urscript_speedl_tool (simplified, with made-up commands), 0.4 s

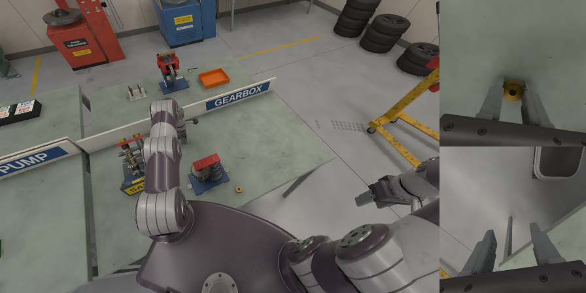R 493 573 157, 1 100 0, -99 1 10, 54. L -216 849 606, 0 100 -1, 18 -1 -98, 30. Base. Camera 1683, 0 84 55, 100 0 0

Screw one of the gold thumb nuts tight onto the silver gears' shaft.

right: speedl(in_tool([0.000, 0.000, 0.000, 0.00, 0.00, 0.00]), a=5)
right: rq_move(109)
left: speedl(in_tool([0.000, 0.010, -0.059, -0.01, 0.00, -0.04]), a=5)
left: rq_move(255)
set_base([0.000, 0.000, 0.000])
